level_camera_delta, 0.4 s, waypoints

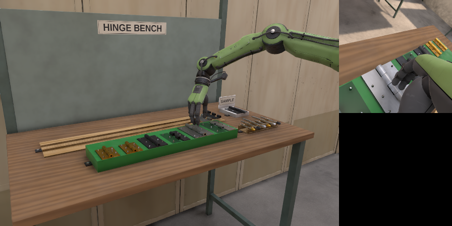R 135 347 1061, 10 99 6, -54 10 -84, 62, tips 15 9 124, 24 85 125, 7 85 126, -10 40 66. Base. Camera 431, 1 29 96, 100 -2 0

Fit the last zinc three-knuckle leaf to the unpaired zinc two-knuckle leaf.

R506500506500493500499t500500500i500501500m500500500r500500500 B500500500
